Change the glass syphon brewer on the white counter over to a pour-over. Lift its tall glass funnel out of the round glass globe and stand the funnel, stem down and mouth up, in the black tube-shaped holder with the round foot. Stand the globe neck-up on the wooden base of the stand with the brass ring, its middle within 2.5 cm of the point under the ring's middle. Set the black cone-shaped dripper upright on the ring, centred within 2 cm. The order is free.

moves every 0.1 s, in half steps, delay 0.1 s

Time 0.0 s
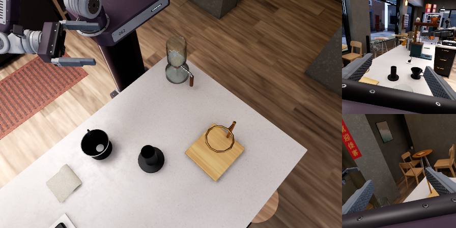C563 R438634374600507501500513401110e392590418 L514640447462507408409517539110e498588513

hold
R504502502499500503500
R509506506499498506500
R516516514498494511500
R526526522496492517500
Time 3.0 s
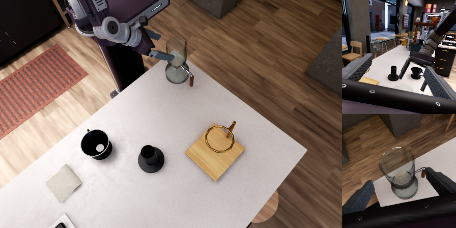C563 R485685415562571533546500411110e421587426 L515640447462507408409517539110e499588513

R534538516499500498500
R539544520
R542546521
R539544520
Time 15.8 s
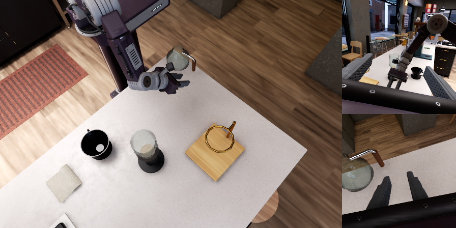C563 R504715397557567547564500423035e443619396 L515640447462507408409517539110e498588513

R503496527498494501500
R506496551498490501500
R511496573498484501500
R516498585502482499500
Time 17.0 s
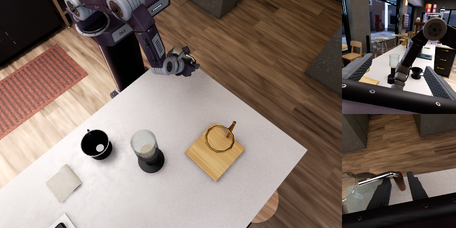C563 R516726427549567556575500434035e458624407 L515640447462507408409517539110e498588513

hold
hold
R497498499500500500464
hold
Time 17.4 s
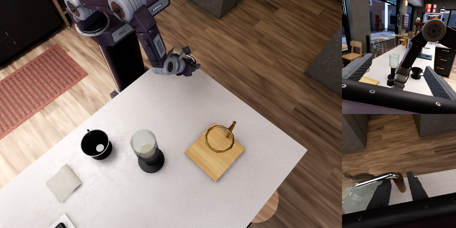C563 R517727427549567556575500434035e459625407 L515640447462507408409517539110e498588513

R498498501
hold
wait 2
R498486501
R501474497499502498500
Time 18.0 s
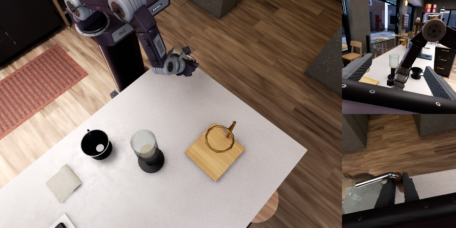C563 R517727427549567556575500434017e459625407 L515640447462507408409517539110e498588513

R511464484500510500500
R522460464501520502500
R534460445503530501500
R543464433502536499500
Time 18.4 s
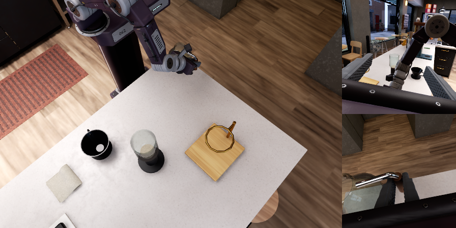C563 R520720422554567550568500427017e456620408 L515640448462507408409517539110e498588513

R544468427500538500500
R544468424500538500500
R542468424501538502500
R541468422501540502500
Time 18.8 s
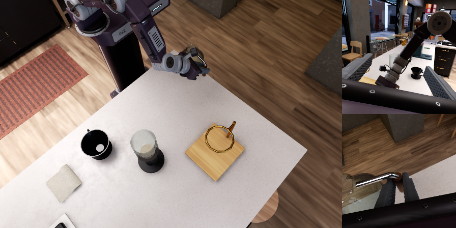C563 R529714409565567536549500413017e455618408 L515640447462507408409517539110e498588513

R541468422500540500500
R541468422499538498500
R537470424500538500500
R534470426500540500500
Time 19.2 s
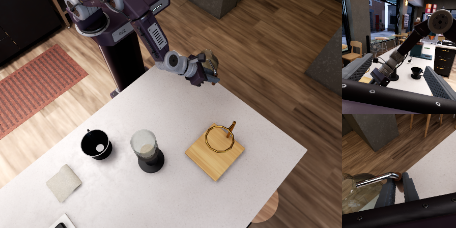C563 R538708392572567517523501403017e454617408 L515640447462507408409517539110e498588513

R530472431500540500500
R523476436500538500500
R519480441500538500500
R514484444501540502500
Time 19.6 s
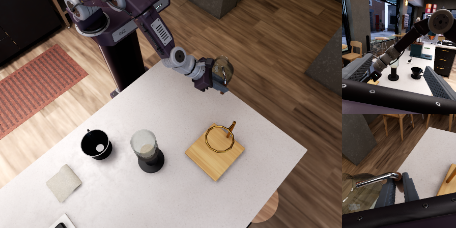C563 R545703377574567496495501400017e455617410 L515640447462507408409517539110e498588513

R507486448501540502500
R501490452500538500500
R494494457500538500500
R488498458500538500500
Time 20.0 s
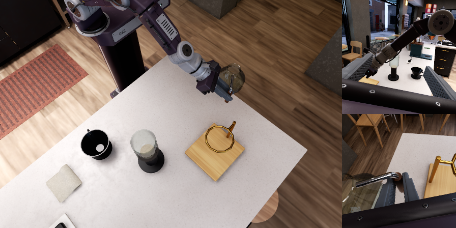C563 R548701366569568476467501406017e457618412 L515640447462507408409517539110e498588513

R481504462500538500500
R473508465500538500500
R462512467500538500500
R455518470500538500500
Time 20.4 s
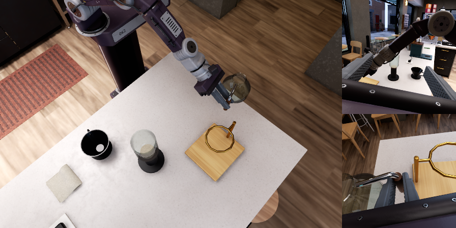C563 R544702356558568455439500421017e460619414 L515640447462507408409517539110e498588513

R446524470500538500500
R436528470500538500500
R422534471502538499500
R414540472502538499500
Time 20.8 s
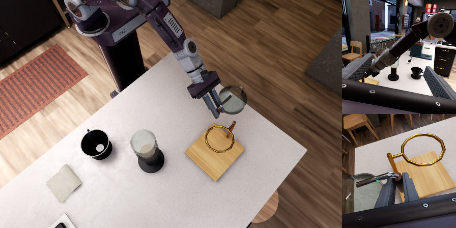C563 R535707350546568442422500438017e461620415 L515640447462507408409517539110e498588513

R405544473500538500500
R400544473500536500500
R408540475500532500500
R421534479500526500500
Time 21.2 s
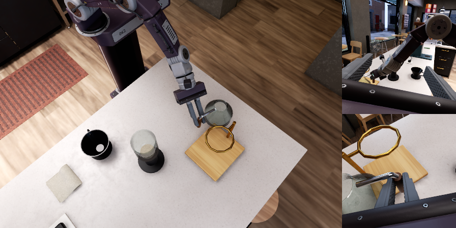C563 R516716344529567432408501461017e461622413 L515640447462507408409517539110e498588513

R441524485500518500500
R462512493500510500500
R482504497
R493500500502502499500
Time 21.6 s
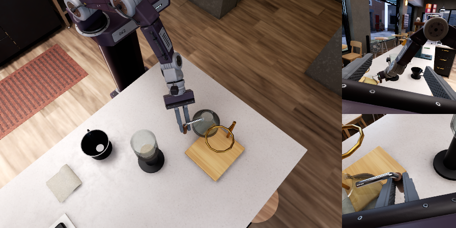C563 R504722340519567428403500475017e460624410 L515640447462507408409517539110e498588513

hold
hold
R503496493
R508496483498500497500
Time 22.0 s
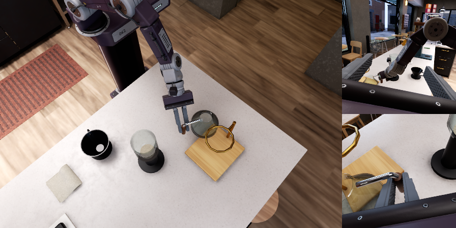C563 R503722340518568429403500476017e460624410 L515640447462507408409517539110e498588513

R516496469
R522496456497500495500
R527496450
R529496448
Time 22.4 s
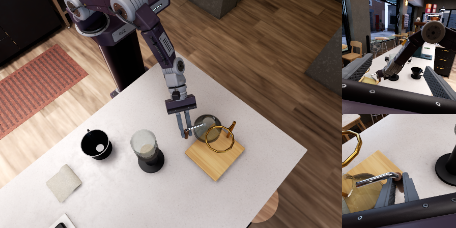C563 R506722334518567428403501476017e460628407 L515640447462507408409517539110e498588513

R527494452
R524494459
R519494467
R516494473
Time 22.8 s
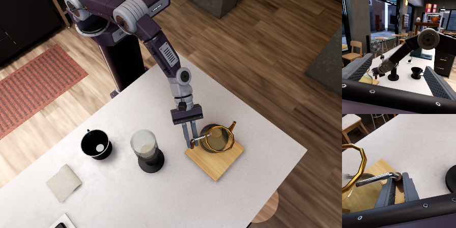C563 R512722323519566428403501476017e461636404 L515640447462507408409517539110e498588513

R512496478
R510498482
R506504487
R505506492
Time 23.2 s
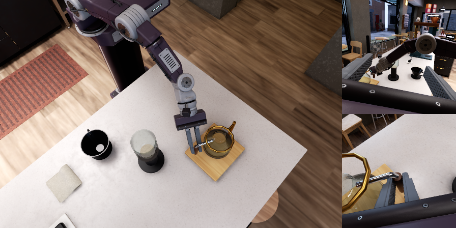C563 R515722318519566428403501476017e461641402 L515640447462507408409517539110e498588513

R501504497
hold
hold
R498496501
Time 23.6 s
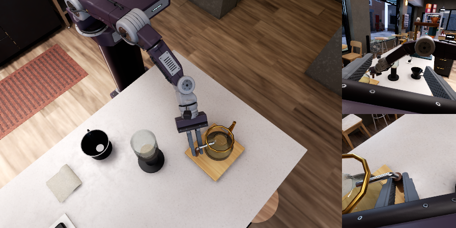C563 R515723317519566427403502476017e461644401 L515640447462507408409517539110e498588513

hold
hold
R498498501500500500519
hold
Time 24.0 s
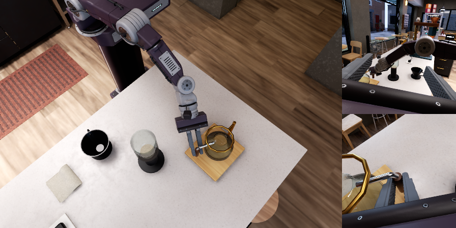C563 R516723317519566427403502476017e461644401 L515640447462507408409517539110e498588513

hold
hold
R496494505
R494488513
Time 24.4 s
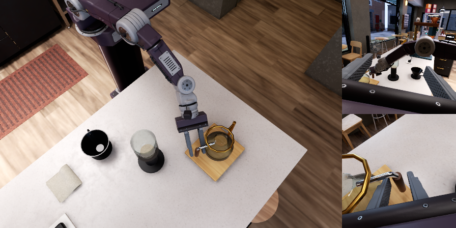C563 R516723317519566427403501476036e461643401 L515640447462507408409517539110e498588513

R492474529
R487456546
R468456558499504503500
R442474558501510509500
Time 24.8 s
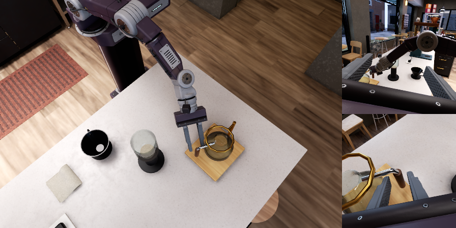C563 R514718322520566427403502476036e461635404 L515640447462507408410517539110e498588513

R417500548505514516500
R398526534507520519500
R386538522507524522504
R381538518508522523500
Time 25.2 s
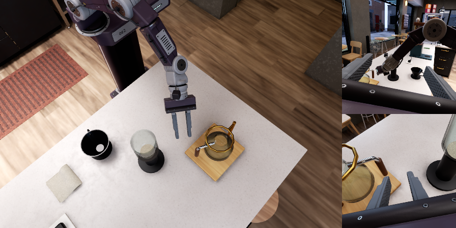C563 R499717332507568427401494484036e459624408 L515640448462507408410517539110e498588513

R379528515508522523507
R376514510509522522500
R375500504509520522500
R377490500508518521500
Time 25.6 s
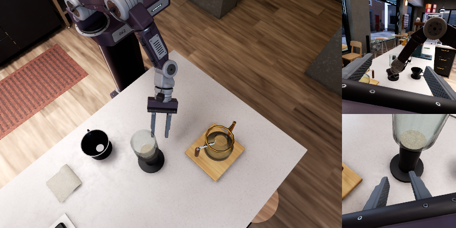C563 R475723335485571432402479498043e456623406 L515640447462507408409517539110e498588513

R377484497508518521500
R379482499508518521500
R384482500509516518503
R397484502510514515500
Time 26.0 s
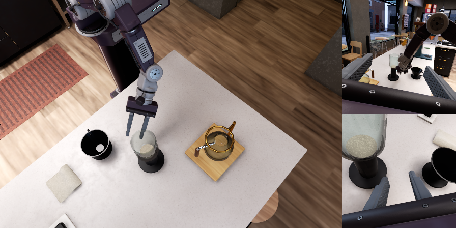C563 R450720334468572439407465508043e449618402 L515640447462507408409517539110e498588513

R418486502508512512500
R444490502504508510500
R468494501502506506503
R487496501501504502503
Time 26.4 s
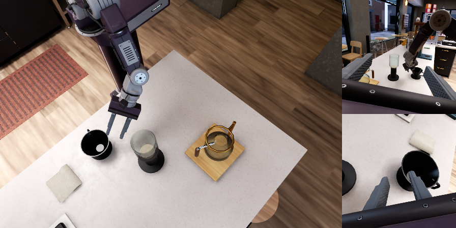C563 R433718334457572445411457513043e442615399 L514640447462507408410517539110e499588513

hold
R498498501
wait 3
R495504496
R489512490
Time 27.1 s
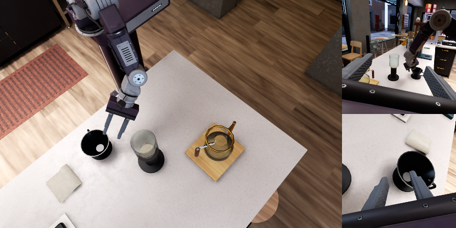C563 R432718334456572446411456514046e442615398 L515640447462507408409517539110e499588513

R481526481499498503500
R473536472
R471540469
R472538471
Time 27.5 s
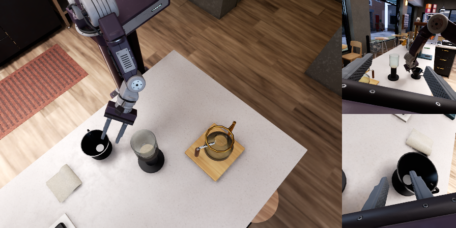C563 R428723330455571446412455514046e441620394 L515640447462507408409517539110e498588513

R479530478
R487518487
R492506495
R497500499
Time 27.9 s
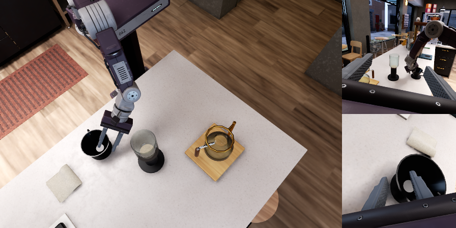C563 R424730325455571446412455514046e439626390 L515640447462507408409517539110e498588513

hold
R498498501500500500460
R498498501500500500460
R498498501500500500460
hold
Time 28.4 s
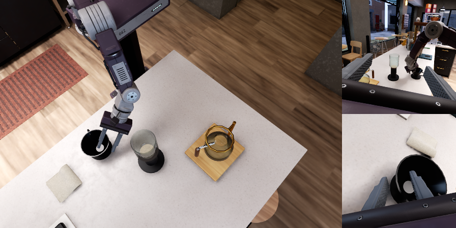C563 R423730325455571446412455514046e439626389 L515640447462507408409517539110e499588513

R499498503500500500484
hold
hold
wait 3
R499488503
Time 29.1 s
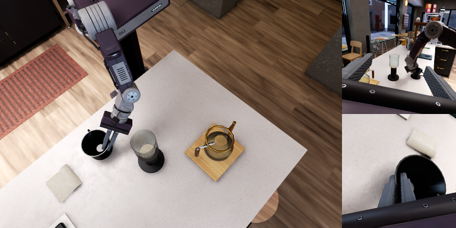C563 R424730325455571446412454513009e439626389 L515640447462507408409517539110e499588513

R502476503
R519460512500498500500
R541450524500494500500
R566450536498488501500
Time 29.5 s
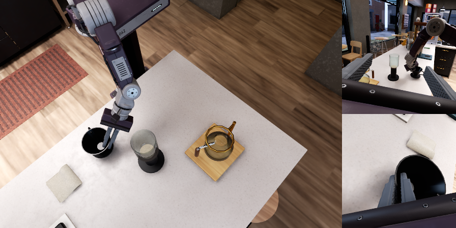C563 R426724326456571445412455512009e439622391 L514640447462507408410517539110e498588513

R584458546498484501500
R593464553500482500500
R593464553500480500500
R592462551500476500500
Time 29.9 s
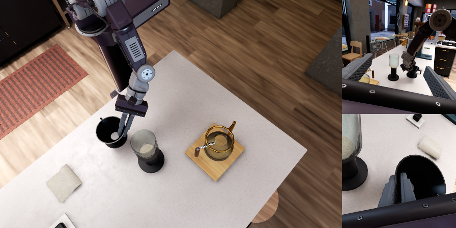C563 R444716336463571440411455502009e445615401 L515640447462507408409517539110e498588513

R594462547500474500500
R596460543501472502500
R600458538499470503500
R602458530500468500500
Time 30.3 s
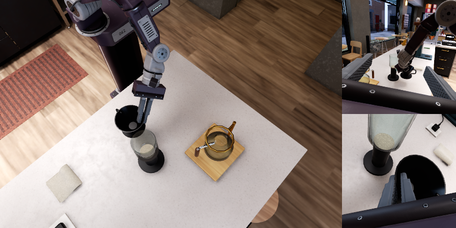C563 R464708345474570434412454485009e451609412 L515640447462507408409517539110e498588513

R604458522500466500500
R606456511499466498500
R606456499499466498500
R606456487501464497500
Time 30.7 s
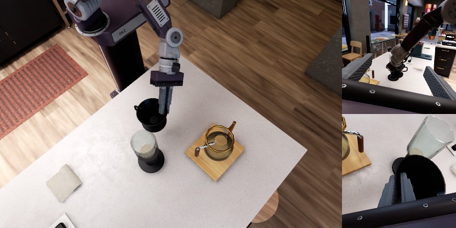C563 R486699349490570430418454465009e453607420 L515640447462507408409517539110e498588513

R605456478499464498500
R602454471499464498500
R602456466499464498500
R599460461498462501500
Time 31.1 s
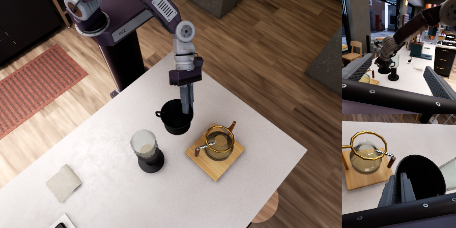C563 R509690345508571430430454445009e455609420 L515640447462507408409517539110e498588513

R597464459498462501500
R593472464497460499500
R588482470499460498500
R573490477499464498500
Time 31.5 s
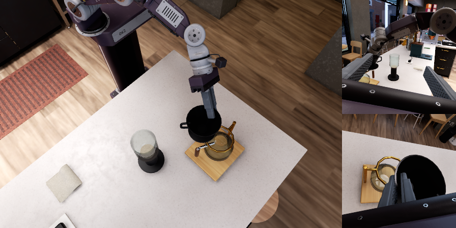C563 R529685338526571435448453429009e459617415 L515640447462507408409517539110e498588513

R560496486498470497500
R540504491498478497500
R520508494499488498500
R507504496
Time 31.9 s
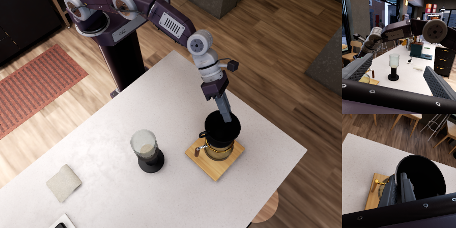C563 R541685335539571441462454420009e462626411 L515640447462507408409517539110e498588513

R499502498497498499500
hold
hold
R497496502
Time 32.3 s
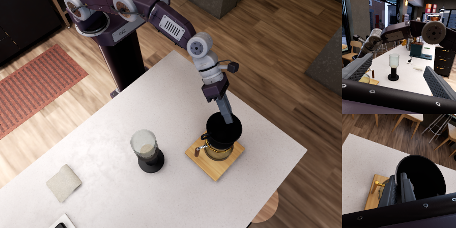C563 R541686335540570441463453420009e462627410 L515640447462507408409517539110e498588513

R497500502
R497506499501500502500
R496514498
R496518498498500501500
R494518499
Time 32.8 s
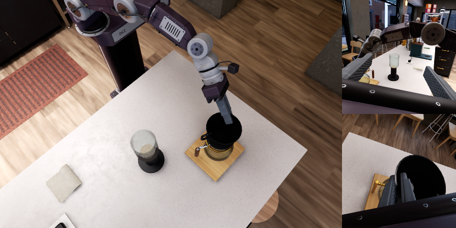C563 R541687334539571441463453419009e462628410 L515640447462507408409517539110e498588513

R496514500498500501500
R497510502
hold
hold
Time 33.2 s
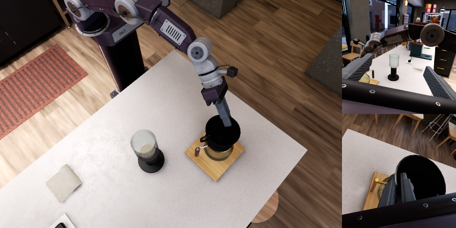C563 R541691334539570441464452420009e463630409 L515640447462507408409517539110e498588513

hold
R497500499502500499535
hold
R497498499500500500500
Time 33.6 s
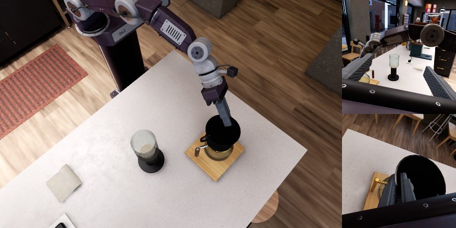C563 R541691334539571441464453420018e463630409 L515640447462507408409517539110e498588513

hold
R494494506
R491486513
R482470523
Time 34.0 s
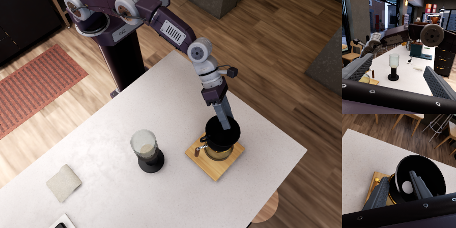C563 R541691334539571441464453420044e463629410 L515640447462507408409517539110e498588513

R472456539
R466438550500500500529
R462422555
R462418552501502502540
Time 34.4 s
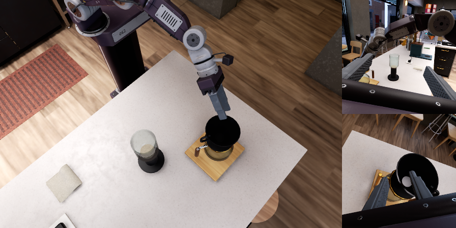C563 R536680343540570440464452420068e456611417 L515640447462507408410517539110e498588513

R466424548501502502527
R473440536501500502517
R482460523
R489476512
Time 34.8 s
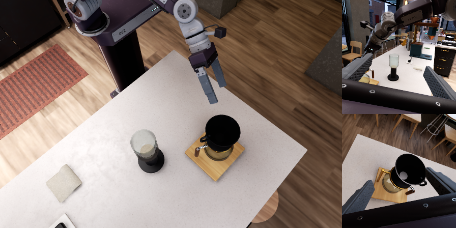C563 R530667351539570440464452420110e450603422 L515640448462507408410517539110e499588513

hold
hold
hold
hold
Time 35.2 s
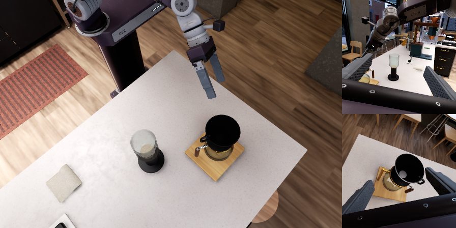C563 R529664353539571441464452420110e449601423 L515640447462507408409517539110e499588513

R497498502
hold
hold
hold
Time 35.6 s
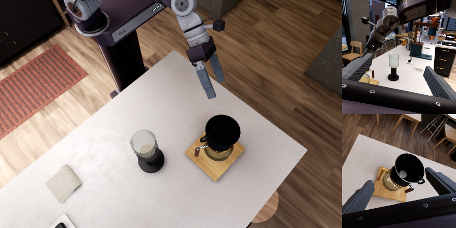C563 R529664353539571441464452420110e448601424 L515640447462507408409517539110e498588513

hold
hold
hold
hold
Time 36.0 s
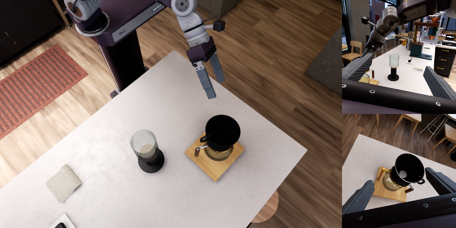C563 R529664353539571441464452420110e449601424 L515640447462507408409517539110e499588513

hold
hold
hold
hold
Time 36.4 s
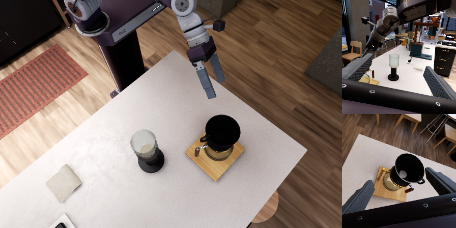C563 R529664353539571441464452420110e448601424 L515640447462507408409517539110e498588513

done
